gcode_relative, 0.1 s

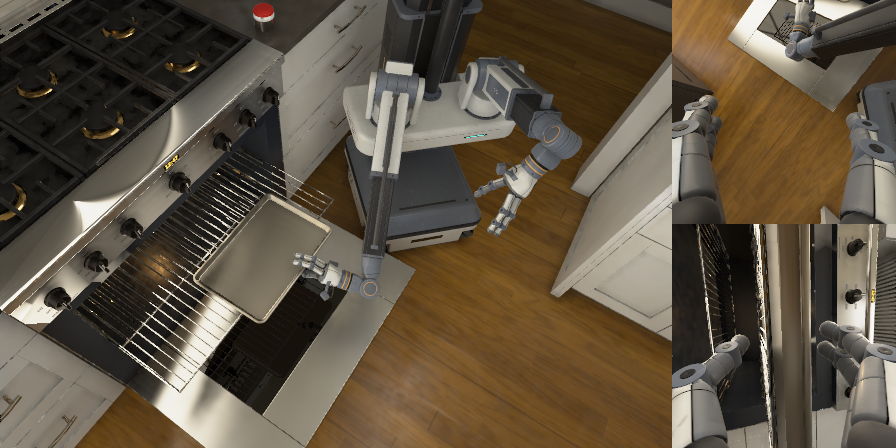R 485 -581 508, -40 -89 23, 17 17 97, 72, tips 0 -45 146, 12 44 146, -12 43 147. L 571 -74 802, 16 -55 -82, -94 16 -29, 126, tips 0 75 145, 12 -74 147, -12 -74 147. Camera 1125 -637 1805, -50 14 -85, 21 98 4

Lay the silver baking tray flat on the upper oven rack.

T1 G91 G1 X9.5 Y6.0 Z-0.1 A1.2 B-1.4 C0.5 S72.1
